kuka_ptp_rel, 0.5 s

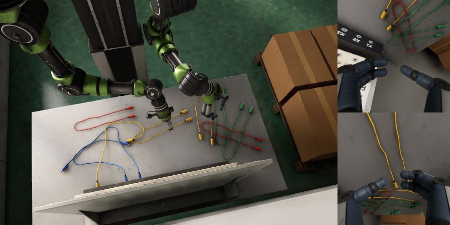R joints -75 -3 95 -36 -70 -99, 243 182 930, -1 21 -98, -100 -8 -1, 25, tips 0 -21 130, 12 21 130, -12 20 130. L joints 13 -31 141 -47 -92 -71, 319 380 1101, 46 26 -85, -49 87 0, 24, tips 0 21 129, 12 -20 131, -12 -20 131. Torso joints 807. Base. Camera 694 88 2153, -37 8 -93, 19 98 0

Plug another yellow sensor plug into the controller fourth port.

R: PTP_REL {A1 -5.11, A2 7.71, A3 -11.21, A4 0.90, A5 5.96, A6 -2.20}
R: GRIP(24.8)
L: PTP_REL {A1 -0.07, A2 0.00, A3 0.01, A4 -0.03, A5 -0.05, A6 0.03}
L: GRIP(24.0)
